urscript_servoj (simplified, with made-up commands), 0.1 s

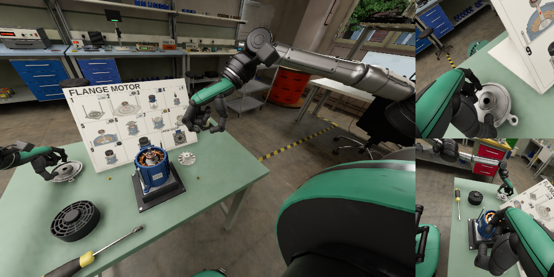R joints -5 103 29 120 137 -68 -23, 366 -210 277, -24 14 -96, 50 87 0, 11, tips 17 28 106, 18 65 108, 6 44 74, -10 40 66, -22 39 60. L joints 62 23 -33 53 58 -61 -7, 695 198 32, -7 -23 -97, -96 30 0, 31, tips 16 -15 108, 16 -79 109, 7 -44 74, -10 -40 66, -21 -39 60. Torso joints 229. Base. Head -33 32. Camera 137 -49 491, 62 -47 -63, -55 -83 8
right: servoj([-0.0935, 1.7940, 0.4999, 2.1007, 2.3964, -1.1902, -0.4020])
right: rq_move(226)
right: set_thumb([0.017, 0.028, 0.106])
right: set_index([0.018, 0.065, 0.108])
right: set_middle([0.006, 0.044, 0.074])
right: set_ring([-0.010, 0.040, 0.066])
right: set_little([-0.022, 0.039, 0.060])
left: servoj([1.0792, 0.4097, -0.5757, 0.9295, 1.0136, -1.0713, -0.1194])
left: rq_move(171)
left: set_thumb([0.016, -0.015, 0.108])
left: set_index([0.016, -0.079, 0.109])
left: set_middle([0.007, -0.044, 0.074])
left: set_ring([-0.010, -0.040, 0.066])
left: set_little([-0.021, -0.039, 0.060])
set_torso([0.229])
set_base([0.000, 0.000, 0.0000])
set_head([-0.5836, 0.5653])

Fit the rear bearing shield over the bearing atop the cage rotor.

right: rq_move(225)
right: set_middle([0.006, 0.043, 0.075])
right: set_little([-0.021, 0.039, 0.060])
left: servoj([1.0925, 0.3850, -0.5790, 0.8763, 1.0131, -1.0495, -0.1443])
left: rq_move(170)
left: set_thumb([0.015, -0.014, 0.108])
left: set_middle([0.006, -0.044, 0.074])
left: set_little([-0.021, -0.039, 0.059])
set_base([0.000, 0.000, -0.0005])
